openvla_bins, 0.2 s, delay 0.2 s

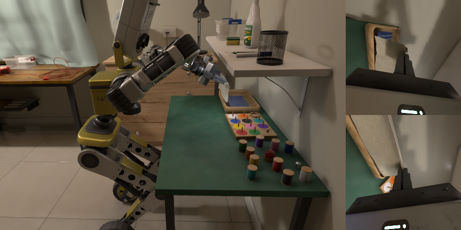R 260 -170 1144, 90 42 13, 43 -81 -40, 2. L 271 -250 1316, 90 42 14, 44 -80 -41, 2. Base. Camera 1212, -3 -91 -42

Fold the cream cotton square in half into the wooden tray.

150 131 128 129 129 124 0 150 131 128 128 130 125 0 128 128 128
